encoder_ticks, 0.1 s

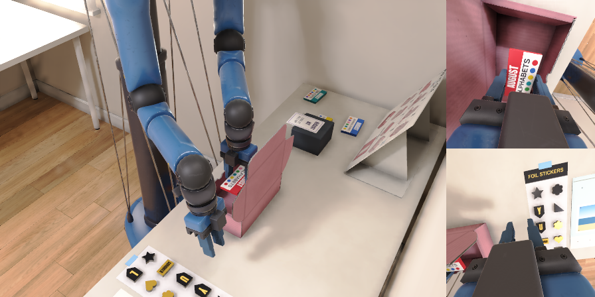R joints 30 5 92 6 -87 -30, 464 -411 119, 21 0 -98, 0 -100 0, 30. L joints -52 19 70 -2 -89 -38, 377 -159 100, 3 0 -100, -100 0 -3, 57. Torso joints 827. Base. Camera 830 -914 937, -43 64 -64, 83 56 0
2390,2108,3096,2117,1058,1708,30,1453,2268,2850,2030,1039,1619,57,827,0,0,2048

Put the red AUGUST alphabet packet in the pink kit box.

2390,2108,3095,2117,1058,1708,30,1453,2287,2744,2030,1128,1621,55,827,0,0,2048
